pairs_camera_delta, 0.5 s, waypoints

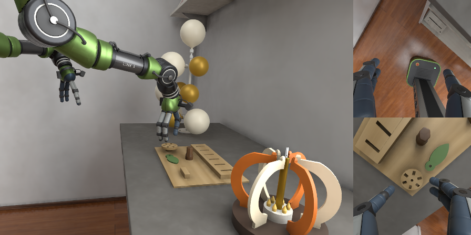R -25 62 867, -6 98 19, -46 14 -88, 71, tips 0 -45 145, 12 43 146, -12 44 147. L -477 -78 1069, 4 97 25, 73 14 -67, 126, tips 0 75 145, 12 -74 147, -12 -74 147. Camera 1098, 5 -98 -19

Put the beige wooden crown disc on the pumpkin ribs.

R: position x=+0 y=+35 z=+7 rotation rx=+0.0 ry=+0.6 rz=-0.3 grip=+1 thumb thumb_x=+0 thumb_y=+0 thumb_z=+0 index index_x=+0 index_y=+0 index_z=+0 middle middle_x=+0 middle_y=+1 middle_z=+0 | L: position x=+0 y=+0 z=+0 rotation rx=+0.0 ry=+0.1 rz=+0.0
